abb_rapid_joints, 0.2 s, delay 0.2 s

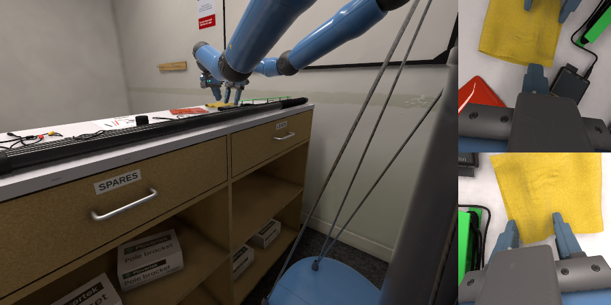R joints 12 57 47 18 -104 -106, 716 -277 920, 4 30 -95, 99 15 9, 52. L joints -24 54 55 25 -85 -49, 690 -159 957, 17 -53 -83, -97 -26 -3, 0. Torso joints 598. Camera -40 567 1041, 64 -69 -34, -74 -67 -2
T_ROB_R: MoveAbsJ [11.7,56.6,47.2,18.4,-104.4,-106.3], vmax, fine, tool0;
T_ROB_R: g_MoveTo 51.5;
T_ROB_L: MoveAbsJ [-24.1,53.6,54.7,24.8,-84.7,-48.7], vmax, fine, tool0;
T_ROB_L: g_MoveTo 0.0;
Set_torso [598.5];

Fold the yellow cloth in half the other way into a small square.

T_ROB_R: MoveAbsJ [11.3,59.3,40.7,17.3,-103.4,-106.5], vmax, fine, tool0;
T_ROB_R: g_MoveTo 51.9;
T_ROB_L: MoveAbsJ [-24.1,53.8,54.4,24.8,-84.6,-48.8], vmax, fine, tool0;
T_ROB_L: g_MoveTo 0.2;
